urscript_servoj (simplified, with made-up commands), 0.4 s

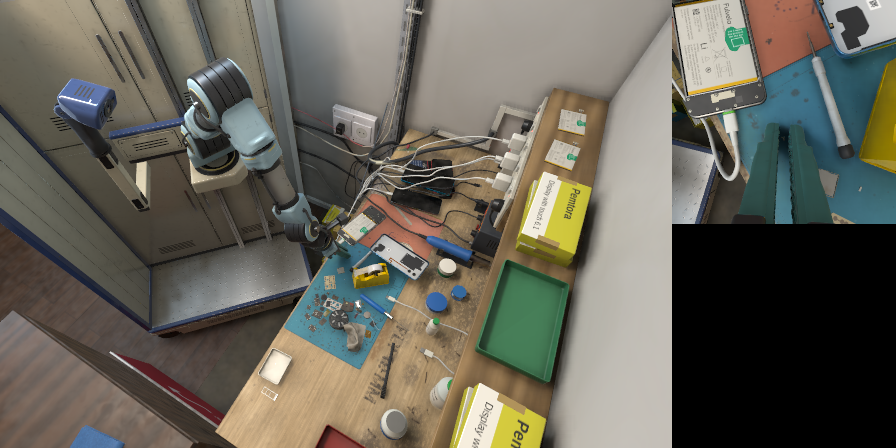R joints 70 38 7 120 -118 -27 -131, 476 -512 17, 48 8 -87, 16 -99 -1, 8. Torso joints 589. Camera 317 -1052 970, 14 56 -82, 96 -28 -3
servoj([1.2140, 0.6561, 0.1212, 2.1007, -2.0584, -0.4774, -2.2843])
rq_move(228)
set_torso([0.589])

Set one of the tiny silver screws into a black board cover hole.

servoj([0.7122, 0.6615, -0.2796, 1.9885, -2.5204, -0.5267, -1.6350])
rq_move(226)
set_torso([0.590])
